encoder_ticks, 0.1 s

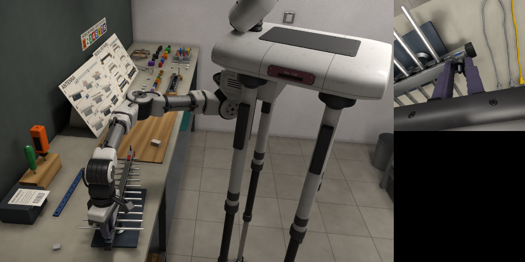R joints -45 98 -95 72 99 -87 100, 344 617 127, 0 1 -100, -27 96 1, 18. Torso joints 684. Base. Camera -182 1115 917, 38 -76 -53, -88 -47 4
1540,3164,961,2865,3176,1058,3186,18,684,0,0,2048

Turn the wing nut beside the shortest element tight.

1541,3164,961,2865,3176,1058,3190,26,684,0,0,2048
